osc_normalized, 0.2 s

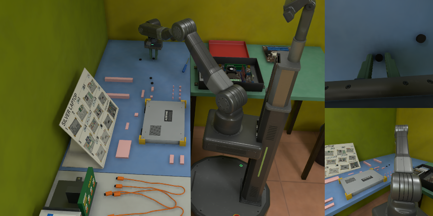R 589 -474 16, 0 0 -100, 100 -1 0, 24. Base. Camera 95 1314 1151, 18 -74 -65, -97 -24 0

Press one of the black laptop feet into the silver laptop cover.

[0.000, 0.000, 0.000, 0.000, 0.000, 0.000, 0.83, 0.000, 0.000, 0.000]
